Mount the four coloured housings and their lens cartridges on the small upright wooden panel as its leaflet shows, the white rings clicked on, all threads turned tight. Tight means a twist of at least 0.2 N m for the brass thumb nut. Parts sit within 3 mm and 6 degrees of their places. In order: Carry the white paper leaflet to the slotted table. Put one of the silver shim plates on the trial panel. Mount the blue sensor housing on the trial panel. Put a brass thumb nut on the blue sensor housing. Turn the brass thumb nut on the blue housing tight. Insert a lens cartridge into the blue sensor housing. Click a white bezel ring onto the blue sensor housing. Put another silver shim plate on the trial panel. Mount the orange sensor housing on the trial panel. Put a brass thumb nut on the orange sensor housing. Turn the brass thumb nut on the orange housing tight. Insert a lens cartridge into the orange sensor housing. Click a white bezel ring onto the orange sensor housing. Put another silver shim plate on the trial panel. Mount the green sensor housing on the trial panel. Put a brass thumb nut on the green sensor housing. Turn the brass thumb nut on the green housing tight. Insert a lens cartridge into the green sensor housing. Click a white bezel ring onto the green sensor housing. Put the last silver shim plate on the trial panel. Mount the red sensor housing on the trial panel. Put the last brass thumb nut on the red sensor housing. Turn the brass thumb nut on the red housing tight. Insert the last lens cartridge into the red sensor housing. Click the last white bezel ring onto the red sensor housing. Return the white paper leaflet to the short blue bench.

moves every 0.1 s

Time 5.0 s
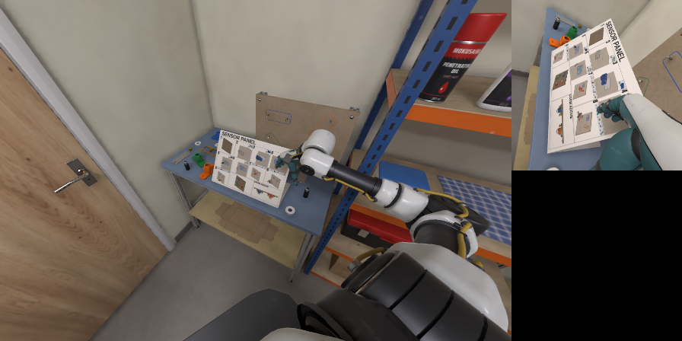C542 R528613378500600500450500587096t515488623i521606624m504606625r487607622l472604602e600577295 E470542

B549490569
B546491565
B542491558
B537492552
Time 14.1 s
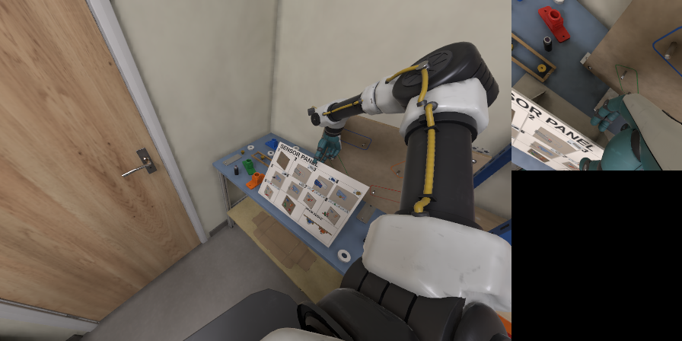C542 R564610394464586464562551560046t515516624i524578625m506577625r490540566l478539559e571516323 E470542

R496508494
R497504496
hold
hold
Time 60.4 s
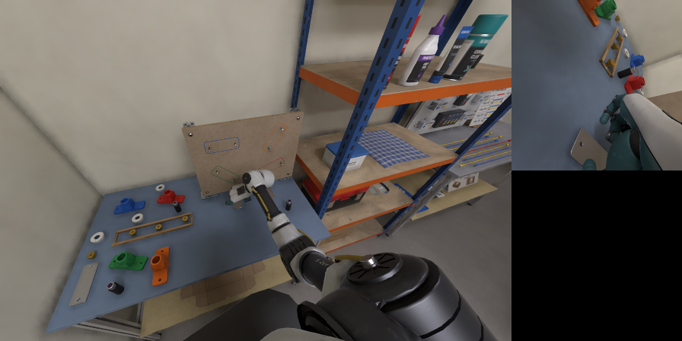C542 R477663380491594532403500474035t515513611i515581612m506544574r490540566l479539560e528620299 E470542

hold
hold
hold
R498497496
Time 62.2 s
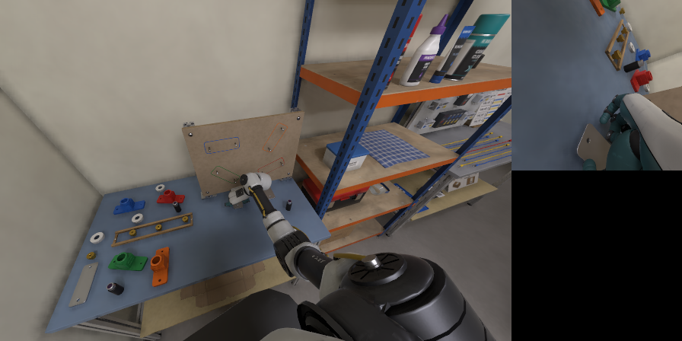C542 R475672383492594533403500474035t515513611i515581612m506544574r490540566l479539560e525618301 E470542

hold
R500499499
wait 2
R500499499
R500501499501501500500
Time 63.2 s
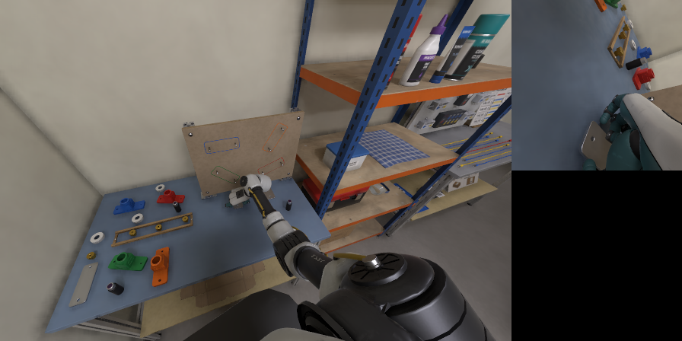C542 R475674384492594534403500475035t515513611i515581612m506544574r490540566l479539560e524617302 E470542

R500504498
R499504498
R500498499
R500498499
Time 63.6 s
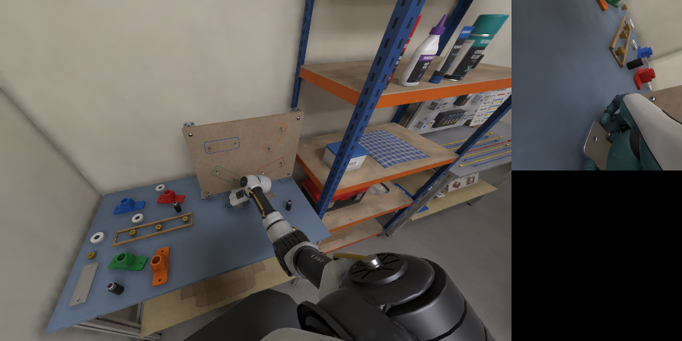C542 R475675384492594534403500475035t515513611i515581611m506544574r490540566l479539560e524617302 E470542

hold
hold
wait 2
Rt501505496i501495496
hold
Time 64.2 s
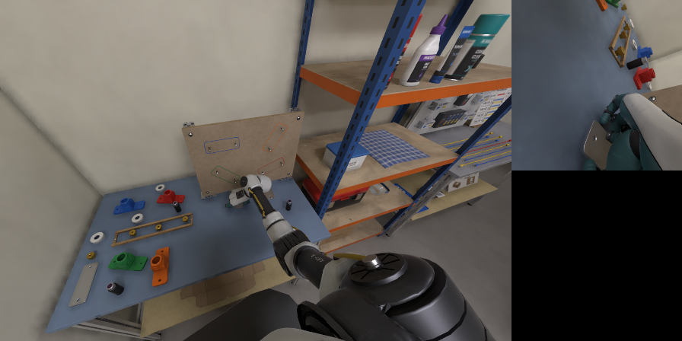C542 R475674384492594534403500475033t516514610i515580611m506544574r490540566l479539560e524617302 E470542

Ri501496497
Rt500504498i500497499
Rt501505499i501495500
Rt500502499i500498499
Rt500506499i501493498m500500498r500500498l500500498
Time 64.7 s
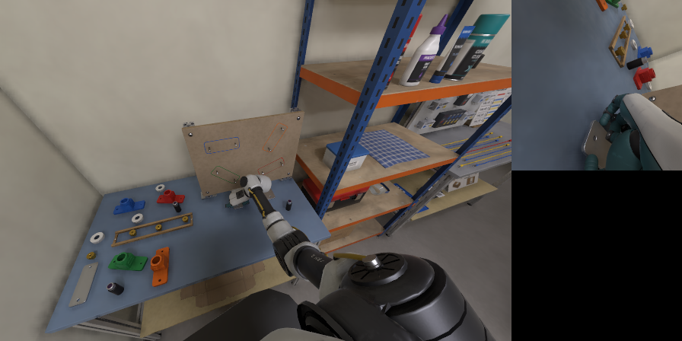C542 R475674384492594534403500475027t516518607i516576608m506544574r490540566l479539560e524617302 E470542

Rt500511497i501489496m500500497r500500497
Rt500512497i502488496m500500497r500500497l501500497
Rm500500497r500500497
Rm500500497r500500497l501501497
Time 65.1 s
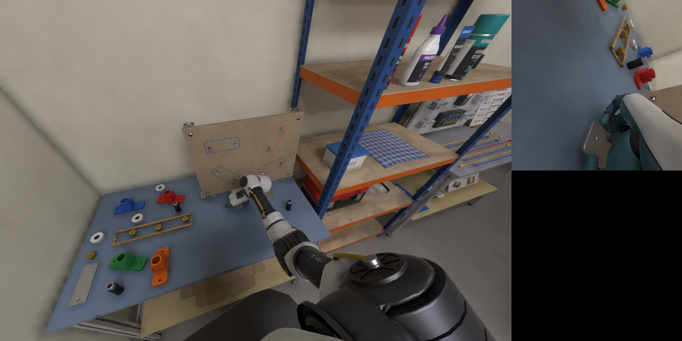C542 R475675384492594534403501475027t516518607i516577608m506544571r490540562l479539556e524617302 E470542

Rm500500497r500500497
Rm500500497r500500497l500500498
Rm500500497r500501497l500500498
hold
Rm500500497r500501498l500501498
hold
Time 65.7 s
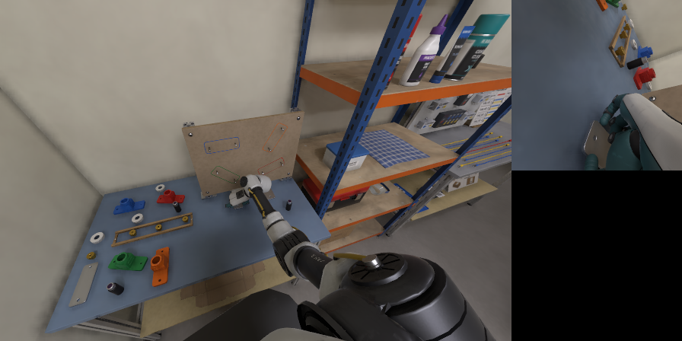C542 R475674384492594534403501475027t516518607i516577608m507544565r490541557l478540552e524617302 E470542

hold
R503498488500500501500m500501498r500501499l500501499
R506498479
R509498472
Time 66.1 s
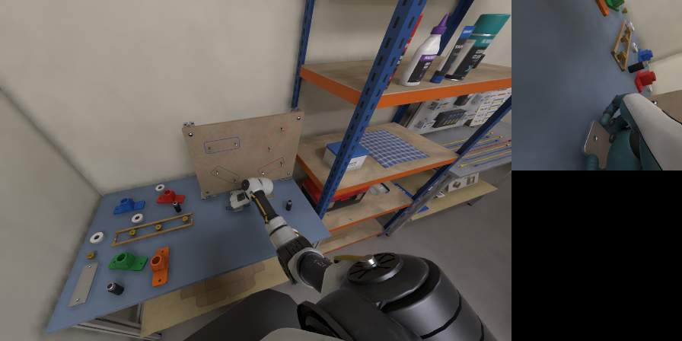C542 R476674379491594534403500475027t516518607i516576608m507545562r490542556l478542551e527620298 E470542

R508498472r499502499
R508498472
R508498473
R508498474
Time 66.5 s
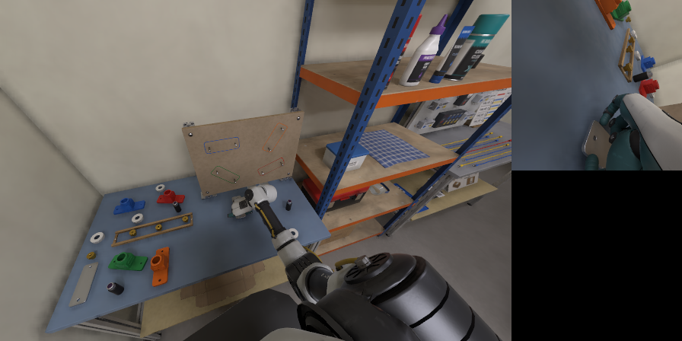C542 R480674369491594534403500475027t516518607i516576608m507545562r490543556l478542551e533625288 E470542

R508499474
R508499473
R508498473
R507498473
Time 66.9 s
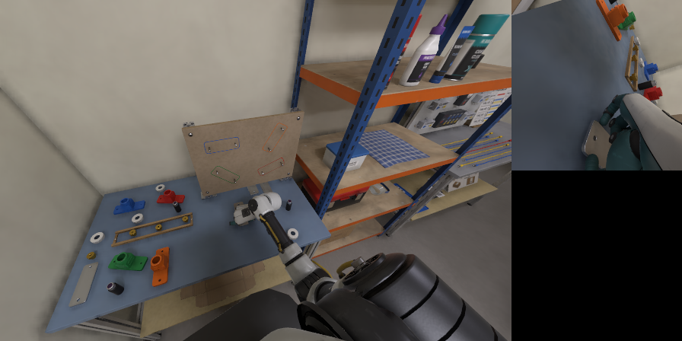C542 R483674359491594534403500475027t516518607i516576608m507545562r490543556l478542551e538628279 E470542

R507498473
R507499472
R507498475
R505499483
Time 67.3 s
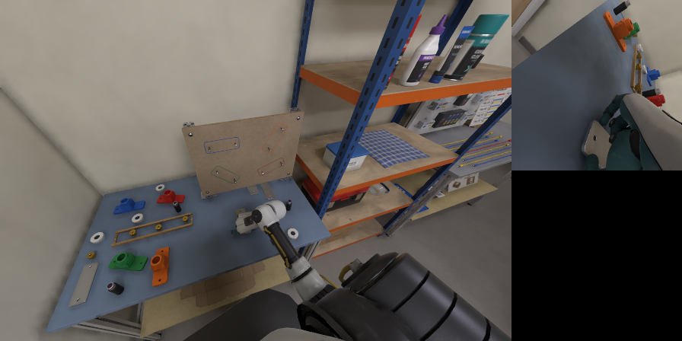C542 R486674349491594534403500475027t516518607i516576608m507545562r490543556l478542551e543630270 E470542

hold
hold
R499499500499500500500
hold
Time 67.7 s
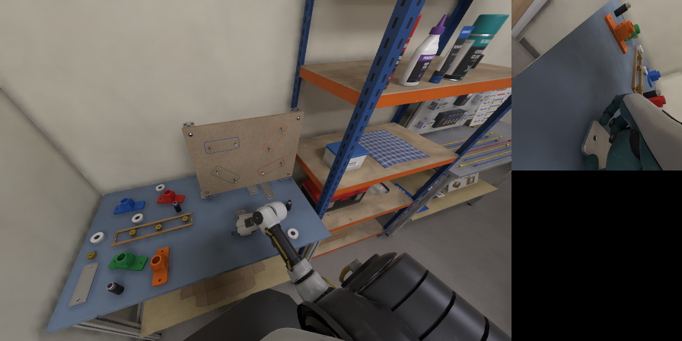C542 R486674348491594533403499475027t516518607i516576608m507545562r490543556l478542551e544630269 E470542

hold
Rt501506498i501494498
Rt501500500i500499500
Rt500498500i500502500
Rt499495503i499505504
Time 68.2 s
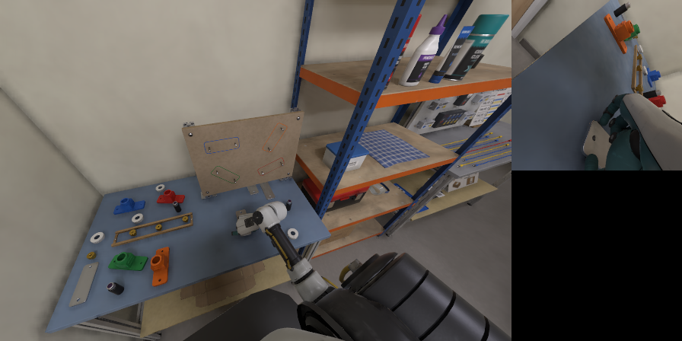C542 R486674348491594533403499475028t516518607i516576608m507545562r490543556l478542551e544630269 E470542

Rt498495504m500499502r500499502l500499501
Rt499496503m500499507r500498504l500499504
Rm500499509r501496505l500499503
Rm500499507r500499506l501499505
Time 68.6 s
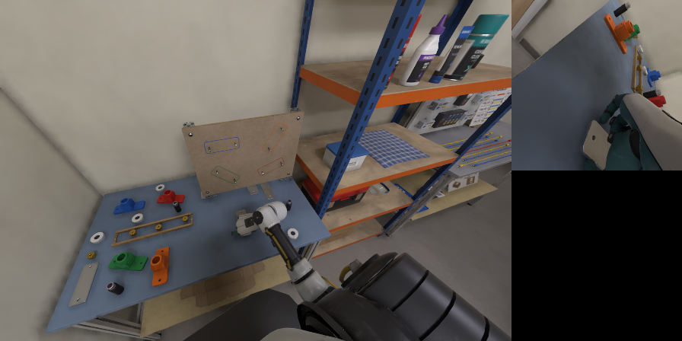C542 R486674348491594533403499475035t515512611i515582612m507544569r490541559l478541554e544630269 E470542

R500498500m500500505r500500504
Rr500501503l500500503
R499495500r500500502l500500502
R499490499m500500501r500500502
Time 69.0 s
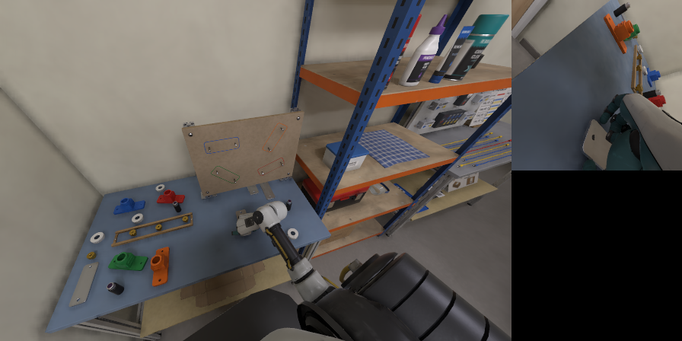C542 R486674348491594533403499475035t515512611i515582612m507544573r490541564l478540558e544630269 E470542

R499482499
R499473499l501500501
R499473499
R499483500l501499501
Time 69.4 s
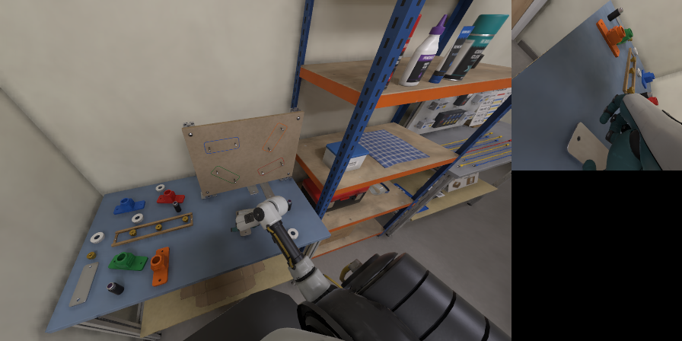C542 R486665348491594533403499475035t515512611i515582612m507543574r490541565l479540559e545630270 E470542

Rr500499501
hold
hold
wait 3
R498499500
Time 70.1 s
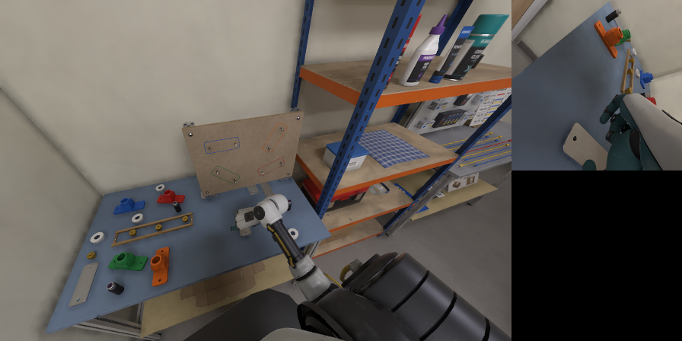C542 R486664348491594533403499475035t515512611i515582612m507543574r490540566l479539560e545629270 E470542

hold
hold
hold
R497489508493500498500
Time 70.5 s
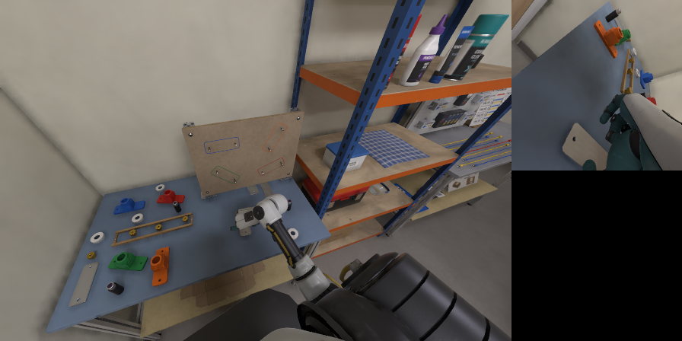C542 R486664348491594532403499475035t515512611i515582612m507543574r490540566l479539560e545629271 E470542

R494479516486499496500
R492469526481499494500
R492470528481499494500
R493484523484500495500
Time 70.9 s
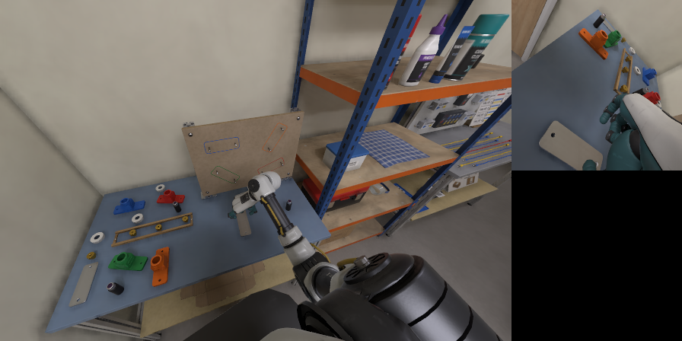C542 R484654357497600509403500474035t515512611i515582612m507543574r490540566l479539560e538625289 E470542

R495501513487500496500
R497508504
hold
R500499499500500500500
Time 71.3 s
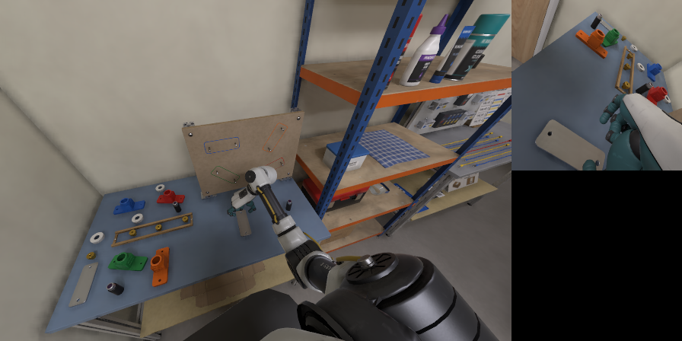C542 R483656359500600500403500474035t515512611i515582612m507543574r490540566l479539560e533621296 E470542

hold
hold
hold
R499516499
R499532498
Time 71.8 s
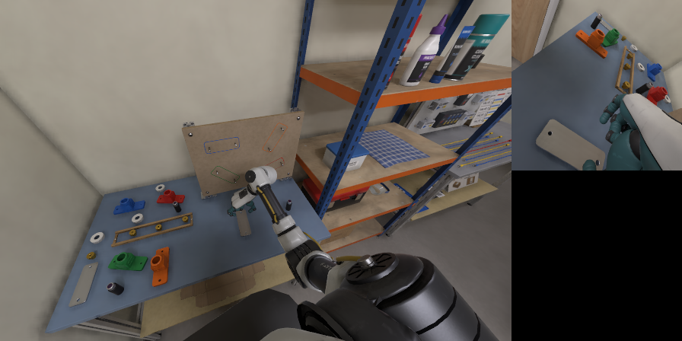C542 R483658359500600500403500474035t515512611i515582612m507543574r490540566l479539560e533621296 E470542

R500537497
R500529498
R500519499
R499511499
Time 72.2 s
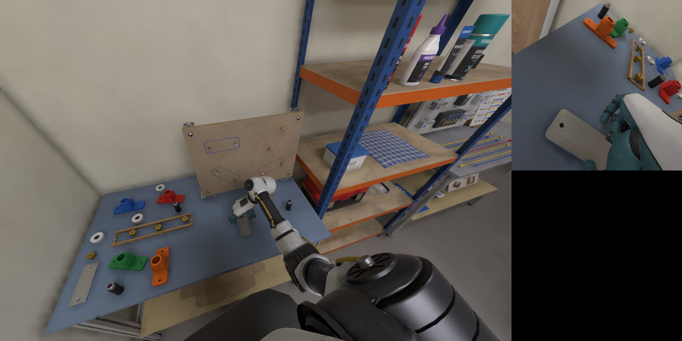C542 R483671359500600500403500474035t515512611i515582612m507543574r490540566l479539560e531622294 E470542

hold
hold
hold
R500499499
hold
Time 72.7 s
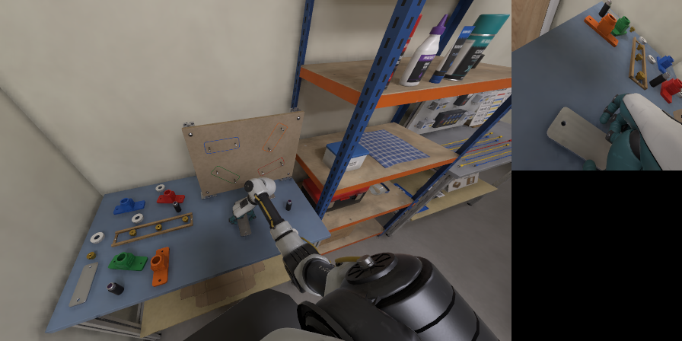C542 R483672359500600500403500474035t515512611i515582612m507543574r490540566l479539560e531622294 E470542

R500500499
R500501499
R500502499
R500503499
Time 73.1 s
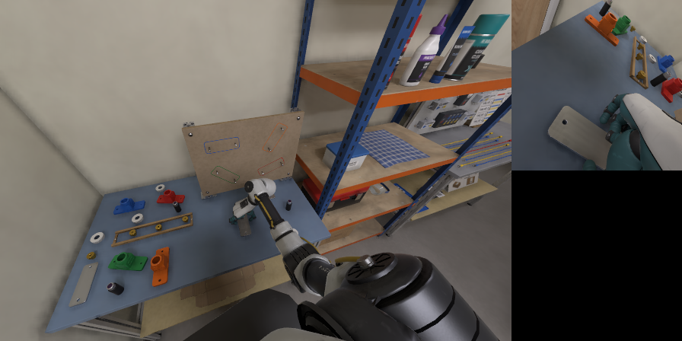C542 R483673359500600500403500474035t515512611i515582612m507543574r490540566l479539560e531622294 E470542

R499503499
R499503499
R499503499
R500504499
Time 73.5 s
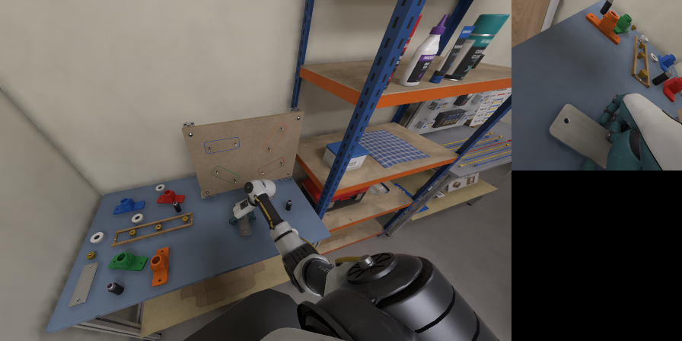C542 R483675359500600500403500474035t515512611i515581612m507543574r490540566l479539560e531622294 E470542

R500498499
hold
Ri500499500
hold
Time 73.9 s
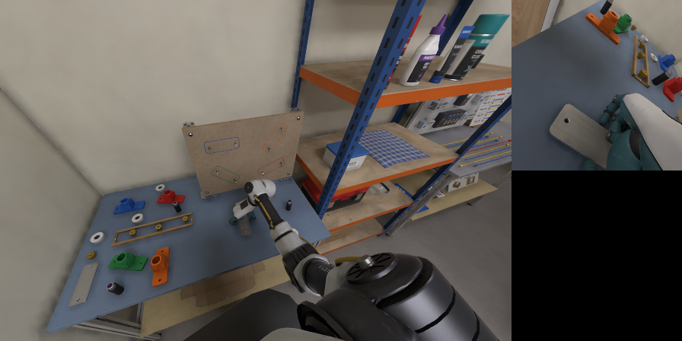C542 R483675359500600500403500474035t515512611i515581612m507543574r490540566l479539560e531622294 E470542

hold
hold
Rt501505496i501496496
R500499498i501495496
R500500498t501504496
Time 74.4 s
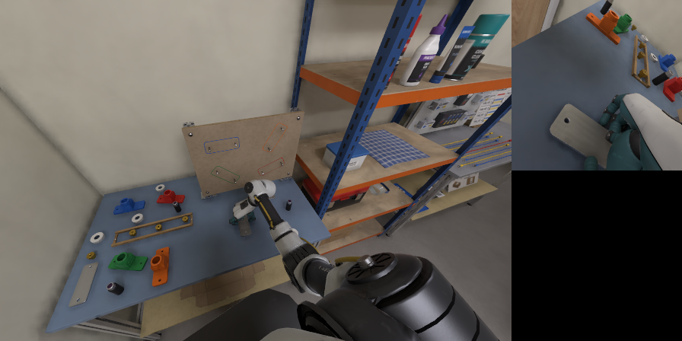C542 R483675359500600500403500474029t516516608i516577608m507543574r490540566l479539560e531622294 E470542

Rt500504498i500497499
R499499499t501505500i500499500
Rt500505499i500495499m500500499r500500499l500500499
Rt501511497i502489496m500500497r500500497l500500498
R499500499t501517495i503483494l501500497
Rm500500497r500500497
